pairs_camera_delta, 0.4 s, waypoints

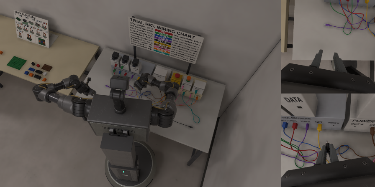R 1 -78 2029, 4 -3 100, 100 5 -4, 12. L -404 -13 1904, 21 16 96, 84 47 -26, 36. Base. Camera 1874, -1 -48 -88

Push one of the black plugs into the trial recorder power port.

R: position x=+19 y=-18 z=+69 rotation rx=-0.1 ry=+7.7 rz=+13.9 grip=-12 | L: position x=+0 y=+0 z=+0 | base forward=+0 left=+0 turn_left=+0.0
